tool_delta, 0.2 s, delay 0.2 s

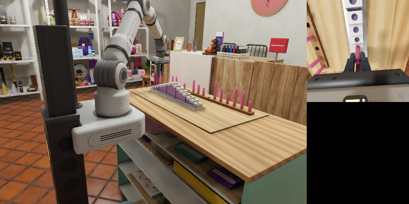R 47 270 1429, 0 100 0, -86 0 -52, 15. Base. Camera 409, 0 31 95, 100 -1 0

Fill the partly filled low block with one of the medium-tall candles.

R500500500500500500519 B500500500
